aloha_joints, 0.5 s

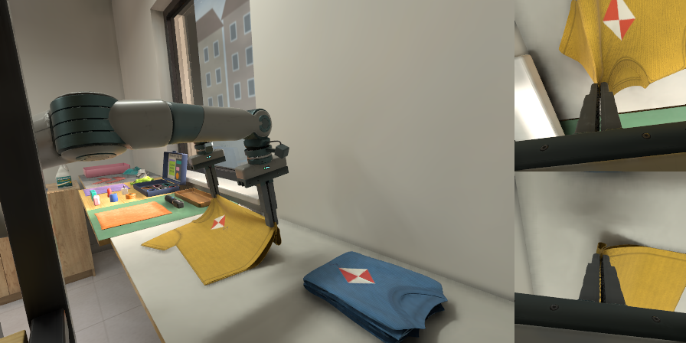R joints 105 43 -109 65 -78 79 -77, 767 -413 102, 14 3 -99, -98 -14 -15, 3. L joints 112 3 -117 71 -69 71 -20, 712 -30 103, 15 3 -99, -98 -14 -15, 4. Torso joints 638. Base. Camera 478 -1025 353, 38 91 -17, 92 -39 -6
[1.949, 0.049, -2.046, 1.246, -1.203, 1.245, -0.354, 0.03, 1.836, 0.743, -1.897, 1.140, -1.365, 1.374, -1.346, 0.03, 0.638, 0.000, 0.000, 0.000]

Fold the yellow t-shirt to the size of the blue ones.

[2.003, 0.045, -2.062, 1.267, -1.217, 1.231, -0.331, 0.01, 1.868, 0.763, -1.879, 1.171, -1.380, 1.359, -1.330, 0.02, 0.638, 0.000, 0.000, 0.000]
